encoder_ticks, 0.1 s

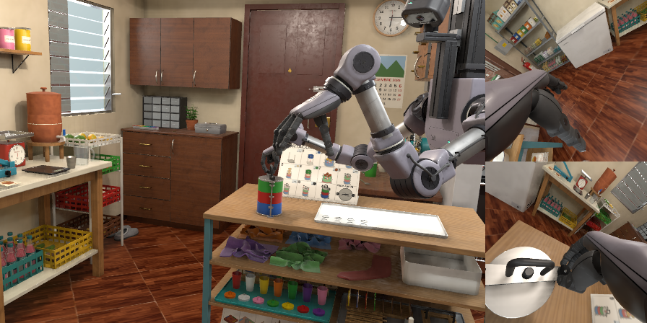R joints 31 35 76 19 -75 21, 590 -577 965, 0 0 -100, 87 -49 0, 18, tips 15 30 124, 22 63 125, 5 63 125, -12 43 56, -28 40 50. L joints 57 26 95 27 -115 3, 592 425 1214, 0 0 -100, -100 0 0, 96, tips 15 12 123, 26 -105 124, 5 -106 125, -16 -106 122, -40 -102 103. Torso joints 789. Base. Camera 742 1395 1357, -1 -98 -18, -100 1 4
2404,2449,2918,2262,1192,2284,18,15,30,124,22,63,125,5,63,125,-12,43,56,-28,40,50,2696,2348,3131,2359,744,2077,96,15,12,123,26,-105,124,5,-106,125,-16,-106,122,-40,-102,103,789,0,0,2048

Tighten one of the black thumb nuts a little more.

2412,2430,2912,2203,1174,2348,3,18,48,118,21,56,122,5,53,121,-12,43,56,-28,40,50,2696,2348,3131,2359,744,2077,96,15,12,123,26,-105,124,5,-106,125,-16,-106,122,-40,-102,103,789,0,0,2048
